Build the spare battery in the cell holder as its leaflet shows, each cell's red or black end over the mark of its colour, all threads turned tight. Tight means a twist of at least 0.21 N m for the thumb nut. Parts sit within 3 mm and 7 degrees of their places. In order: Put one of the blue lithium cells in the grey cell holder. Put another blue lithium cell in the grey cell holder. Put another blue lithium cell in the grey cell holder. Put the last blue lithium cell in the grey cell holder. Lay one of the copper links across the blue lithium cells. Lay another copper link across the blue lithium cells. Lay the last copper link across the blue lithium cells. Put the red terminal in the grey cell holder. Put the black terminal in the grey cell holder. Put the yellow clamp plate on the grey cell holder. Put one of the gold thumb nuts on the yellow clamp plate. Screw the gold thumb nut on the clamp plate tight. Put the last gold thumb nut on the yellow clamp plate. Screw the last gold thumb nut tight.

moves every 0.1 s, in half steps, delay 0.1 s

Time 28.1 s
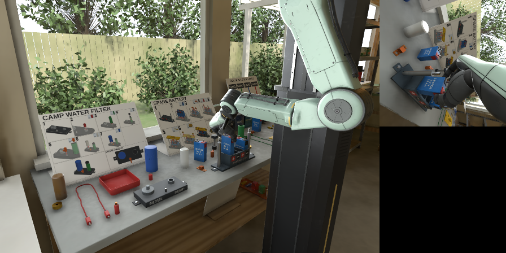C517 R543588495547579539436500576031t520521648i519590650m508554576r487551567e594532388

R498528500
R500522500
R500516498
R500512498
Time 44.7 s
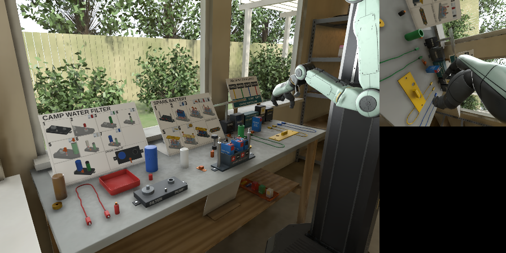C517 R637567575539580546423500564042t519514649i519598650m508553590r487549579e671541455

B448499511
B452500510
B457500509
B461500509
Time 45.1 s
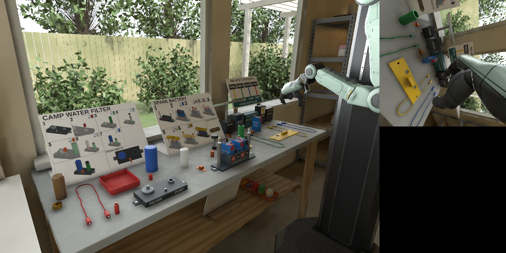C517 R652567587537580548421500562042t519514649i519598650m508553590r487549579e690541468

B466500508
B471500507
B476500506
B481500505
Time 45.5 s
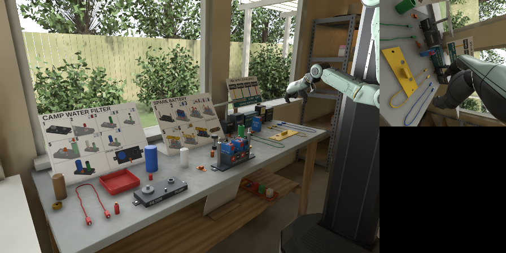C517 R660567594536580548420500560042t519514649i519598650m508553590r487549579e699541475

B488500503
B494500502
hold
hold
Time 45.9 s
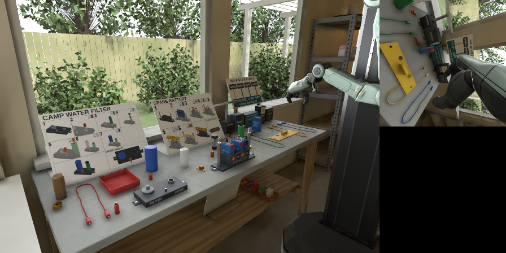C517 R663567596536580548420500560042t519514649i519598650m508553590r487549579e704541478

hold
hold
hold
R483504510496502501500t500497500i500503500
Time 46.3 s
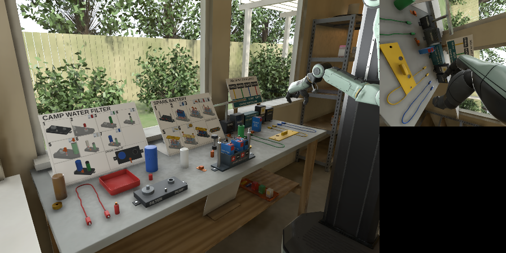C517 R663567596536580549420500560042t519514649i519598650m508553590r487549579e704541478

R463512521490504503500t500496500i500504500
R445518535485508504500t500496500
R432522546481510508500
R421522552477510509500
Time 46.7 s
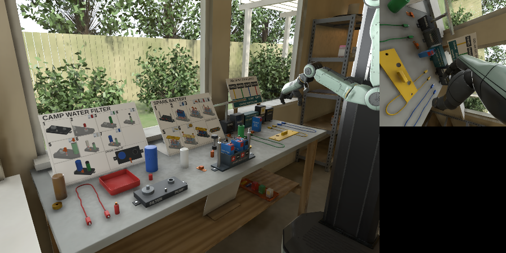C517 R654570602536584540423503563048t519510649i519602650m508553590r487549579e700544489

R416520554474512511500
R413518553474512511500
R411518553476512513500
R411516551476512513500
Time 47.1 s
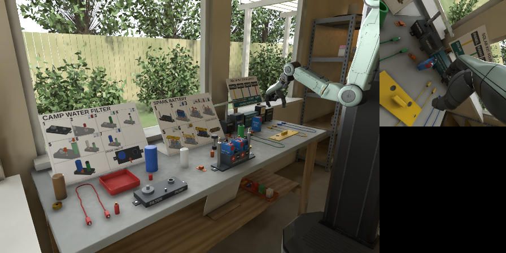C517 R635576613532593519428511569048t519510649i519602650m508553590r487549579e687544512

R411514547478512511500
R420518540483510510500
R434522530487508510500
R460526517493506507500
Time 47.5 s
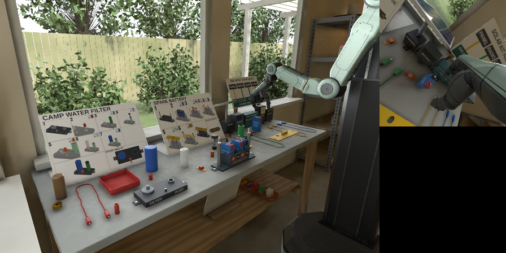C517 R614581622526597500434518573048t519510649i519602650m508553590r487549579e670537535

R485526506
R498518500
R500508498
R500502500
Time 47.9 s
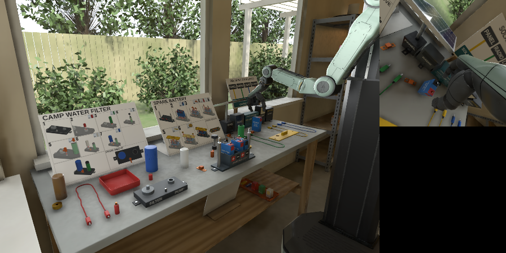C517 R612585623525597499435518574048t519510649i519602650m508553590r487549579e669537536

R500502500500500502500
hold
hold
hold
hold
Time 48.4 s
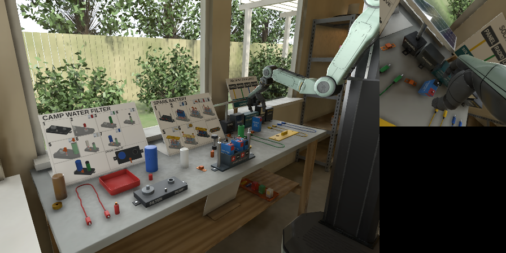C517 R612585623524597499435517574048t519510649i519602650m508553590r487549579e670537535

R502516500
R504536501
R502546500
R500546500
